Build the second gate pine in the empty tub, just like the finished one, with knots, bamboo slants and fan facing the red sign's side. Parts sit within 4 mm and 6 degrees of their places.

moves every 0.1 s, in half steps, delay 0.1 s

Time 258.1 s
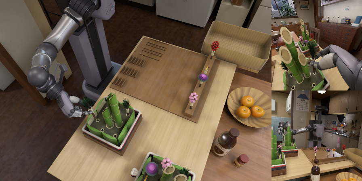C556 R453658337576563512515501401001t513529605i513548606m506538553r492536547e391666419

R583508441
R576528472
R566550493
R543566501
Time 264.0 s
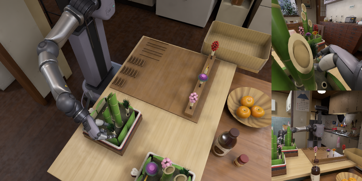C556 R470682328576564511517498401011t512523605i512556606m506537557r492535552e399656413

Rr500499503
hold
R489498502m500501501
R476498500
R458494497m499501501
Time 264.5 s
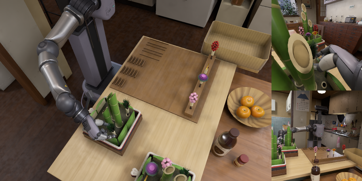C556 R470682328576564511517498401010t512523605i512556606m506536561r492534555e399656413

R447492495m499501501
R456490496
Rm500500501
hold
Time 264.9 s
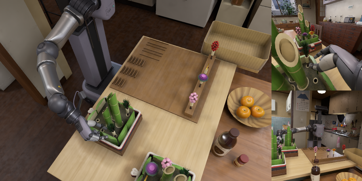C556 R463681327576564511517498401011t512523605i512556606m505537562r492534555e397658414

hold
hold
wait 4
R519502501
R536504501
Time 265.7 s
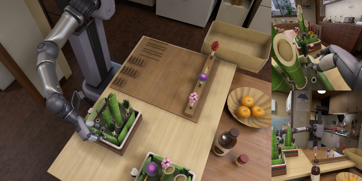C556 R462681327576564511517498401011t512523605i512556606m505536562r492534555e397659414

R548504504
R550502506
R536500508
R521498505
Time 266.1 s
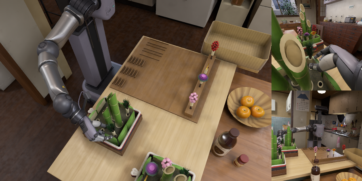C556 R468682327576564512517498401011t512523605i512556606m505536562r492534555e399656413

hold
hold
hold
Rt500505500i501493500
Rt500506500
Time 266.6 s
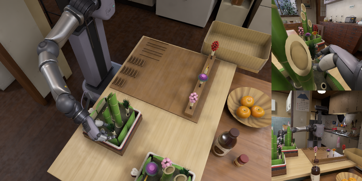C556 R470682327576564511517498401011t512523605i512556606m505536562r492534555e399655412

Rt500506500i501492500
Rt500506499i501492499
Rt501503499i501495499
Rt501508498i502491497m500500498r500500499
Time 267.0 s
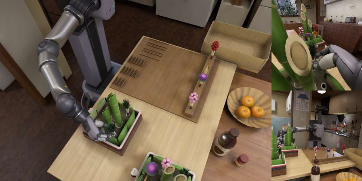C556 R470682327576564511517498401003t512527605i513550607m505536562r492534555e399655412

Rt501510497i502490496m500500497r500500497
R502494504500500503500
R503490507501500506500t501512497i501490497m500500497
R504490508503500507500t501511497m500500497r500500498
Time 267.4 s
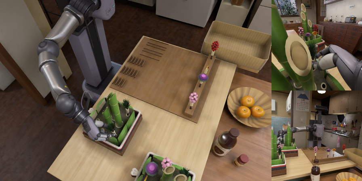C556 R470682327576564511517498401002t513528605i514548606m505536560r492534553e399655412

R504492508503500507500r500500498
R504500505m500500497r500500498
R502504504
R500506503m500500497r500500498
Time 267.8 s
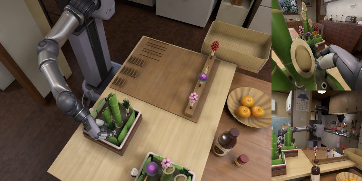C556 R471681328574566512517500401001t512529605i514548606m505536557r492534551e400654412

hold
hold
Rt502510497m500501499r500501498
hold
hold
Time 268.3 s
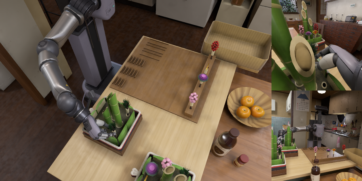C556 R471682328574567512517500401001t512529605i514548606m505537553r492535548e400654412

Rt501505499i501495499
Rt499500500i500499500m500499500r500499501
Rt500498500i500501500
Rt500497500i500503500
Rt500497499i499504499
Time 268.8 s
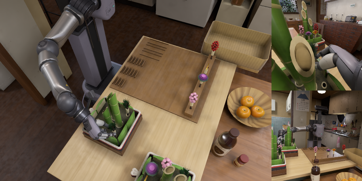C556 R471682328574567512517500401003t512527605i514549607m505537553r492534548e400654412

Rt500494500i499508499m500500502r500500502
Rt500496500i499506499m500500504r500500504
Rt501498500m500500503r500499505
Ri500501500m500500506r500500505
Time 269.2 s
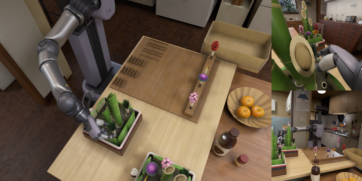C556 R471682328574567512517500401011t512522605i513555605m505536555r492534550e400654412

hold
R493498503i500499500
R481498499m500500502r500500501
R465496498m500500502
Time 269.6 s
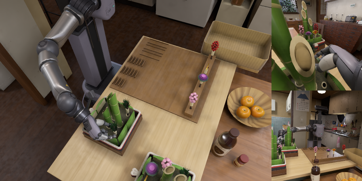C556 R470682328574567512517500401011t513523605i513557605m505536561r492534555e400654412

R450494494
R453490494
R466492496
R483494500
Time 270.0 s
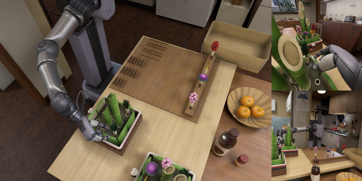C556 R464681327574566512517500401011t513523605i513556605m505536562r492534555e398657413

hold
hold
hold
hold
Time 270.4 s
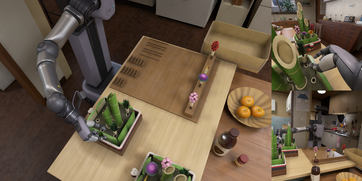C556 R462681326574567512517500401011t513523605i513556605m505536562r492534555e398657413

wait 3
R515500503
R528502505
R540504506
R544504507
R543502508
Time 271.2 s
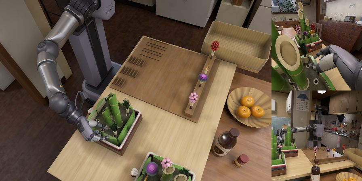C556 R465681327574567512517500401011t513523605i513556605m505536562r492534555e398656413

R538502509
R527500507
hold
hold
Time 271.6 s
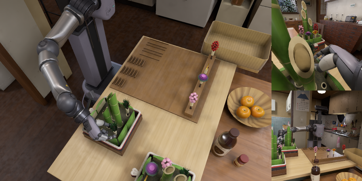C556 R471682327574567512517500401011t513523605i513556605m505536562r492534555e400653412

hold
hold
Rt500504500i500496500
Rt500505500i500495500
Rt500505500i500495500
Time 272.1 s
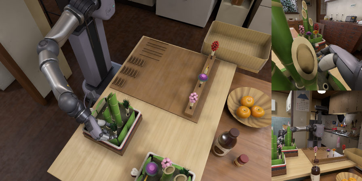C556 R472682327574567512517500401010t513523605i513555605m505536562r492534555e400653411

Rt500505500i501495500
Rt500505500i501495500
Rt500501499i500498499
Rt500505498i500494498m500500499r500500499
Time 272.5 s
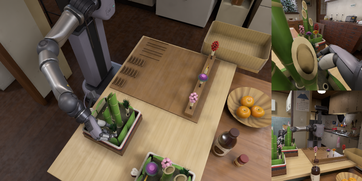C556 R472682327574567512517500401003t513528605i513550606m505536562r492534555e400653411

Rt500508497i501491497m500500497r500500497
Rt501509497
R498494503501500498500m500500497
R495492504502500494500m500500497r500500498
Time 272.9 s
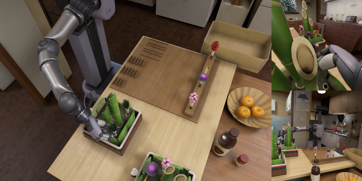C556 R472682327574567512517500401001t513528604i513549605m505536560r492534553e400653411

R492490504503500492500r500500498
R492494504503500492500m500500497r500500498
R495498504
R498506503m500500497r500500498
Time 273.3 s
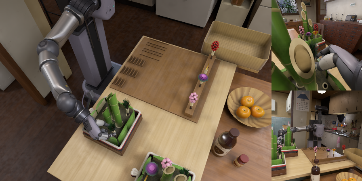C556 R471681328576564513517501401001t513529604i513549605m505536557r492534551e400654412

hold
hold
Rm500501498r500501498
hold
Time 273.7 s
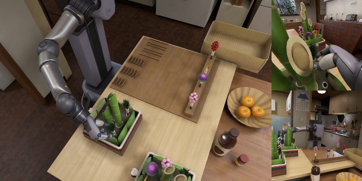C556 R471682328576563514517501401001t513529604i513549605m506537555r492534549e400655412

hold
Rt501504499i501496499
Rt500499500i500499500m500499501r500499501
Rt500498500i500501500
Rt500497500i499503500
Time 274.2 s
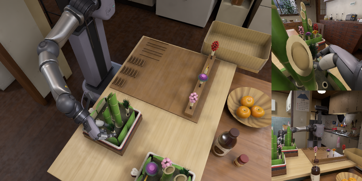C556 R471682328576563514517501401002t513529604i513549606m506537553r492534548e400655412

Rt500497500i499504500
Rt500497500i499504500
Rt500498500i500504500m500500502r500500503
Rm500500504r500500504
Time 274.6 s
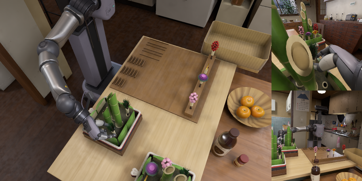C556 R471682328576563514517501401007t512525604i513553606m506537554r492534548e400655412

Rt500499501m500500503r500500505
Rm500498504r500500504
R494498501m500499503r500500503
R481498499m500499503
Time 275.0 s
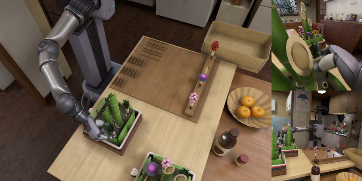C556 R471682328576563514517501401010t512524605i513556606m506536558r492533553e400655412

R463496496
R450492494m500501501
R452492496m500501501
R468494497
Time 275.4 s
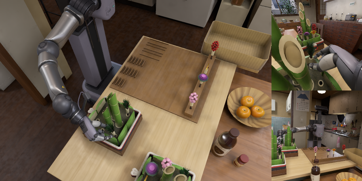C556 R466682327576563513517501401009t512523605i513556606m506535561r492534555e399656413

Rm500501501
hold
Rm499501501
hold
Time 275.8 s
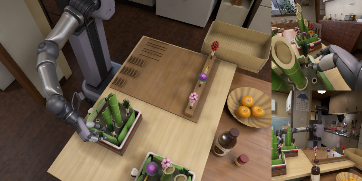C556 R462681326576563514517501401010t512523605i513556606m505537562r492534555e398658413

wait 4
R517500504
R531500505
R544500507
R544500507
